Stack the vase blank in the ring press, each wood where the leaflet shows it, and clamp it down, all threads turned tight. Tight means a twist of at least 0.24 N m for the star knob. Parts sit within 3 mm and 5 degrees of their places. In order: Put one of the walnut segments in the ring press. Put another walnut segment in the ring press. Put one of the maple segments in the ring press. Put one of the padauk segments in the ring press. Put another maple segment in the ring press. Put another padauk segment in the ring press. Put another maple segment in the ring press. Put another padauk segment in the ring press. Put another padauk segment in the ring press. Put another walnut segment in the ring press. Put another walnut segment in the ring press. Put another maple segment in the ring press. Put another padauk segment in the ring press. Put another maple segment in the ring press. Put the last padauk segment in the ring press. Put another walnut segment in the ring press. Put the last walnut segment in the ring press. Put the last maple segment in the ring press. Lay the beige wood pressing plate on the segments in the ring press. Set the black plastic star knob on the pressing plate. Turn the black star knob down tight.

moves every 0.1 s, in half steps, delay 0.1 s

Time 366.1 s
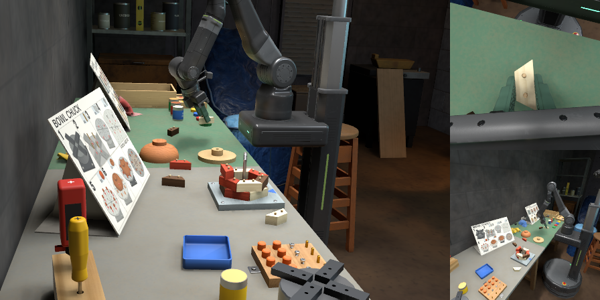C517 R492611722543587526550501414025e503475709

R525474378498520499500
R524478377498522499500
R525478375498522499500
R525478375498522499500
R524478377498524499500
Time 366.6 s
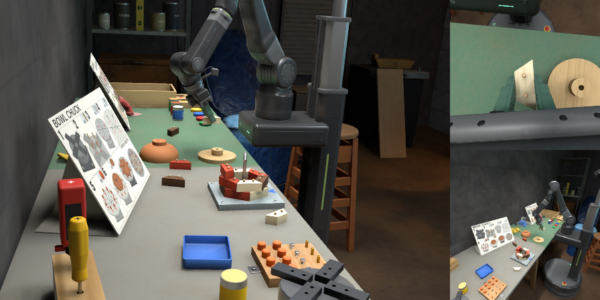C517 R498604688546587517533501406025e514473699

R524480377498524499500
R525480375498522499500
R526478376498522499500
R524478377498522499500
R523478379498522499500
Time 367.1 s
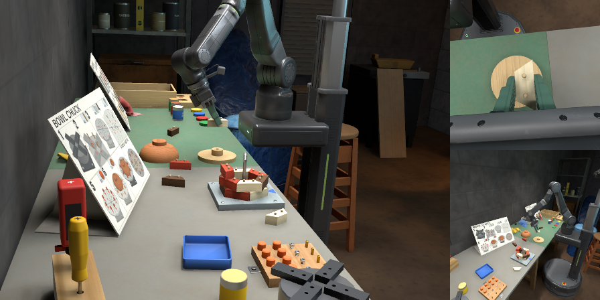C517 R503598657549587508515501401025e520476689

R524478377498522499500
R524480377498524499500
R522478376497524501500
R522478376497522501500
R524478377498522499500
